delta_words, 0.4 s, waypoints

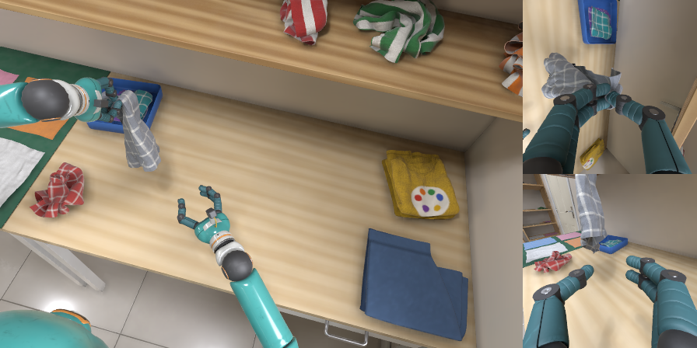R -133 874 469, -53 14 83, 84 0 54, 46, tips 0 -32 145, 12 31 147, -12 31 147. L -311 652 604, 14 71 69, 15 -70 69, 0, tips 0 4 142, 12 -7 144, -12 -6 144. Base. Camera 1842, 5 84 53, 100 -6 0

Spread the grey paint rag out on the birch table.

R open 1t500501500i500499500m500500500 L right 0t500480487i500517491m500516491 B501500500
